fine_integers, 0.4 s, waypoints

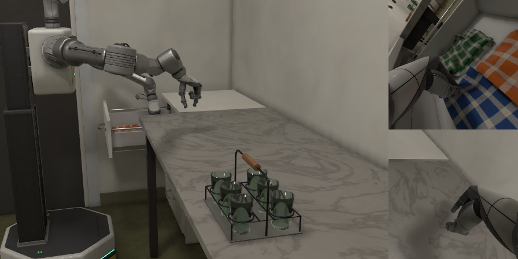R 618 -263 923, 0 0 -100, 96 29 0, 17, tips 15 27 134, 16 74 136, 7 47 80, -11 43 71. L 579 425 658, 16 9 -98, 4 99 10, 0, tips 17 -42 135, 19 -58 136, 7 -49 68, -11 -46 61. Base. Camera 144 -2074 1319, 25 93 -26, 96 -26 0
61822,-26320,92325,18694,25246,-18,1722,1471,2720,13420,1649,7392,13553,714,4732,7960,-1065,4309,7136,57870,42463,65767,761,29802,1446,0,1693,-4152,13543,1873,-5763,13635,699,-4852,6805,-1067,-4568,6068,0,0,0

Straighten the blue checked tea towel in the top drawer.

61838,-26296,92304,18697,25250,-11,1750,1489,2706,13410,1680,7392,13583,709,4742,7981,-1064,4327,7091,58075,43411,69228,668,29814,1437,56,1991,-6353,12675,2129,-3633,12764,698,-4809,6833,-1066,-4613,6034,0,-2,1
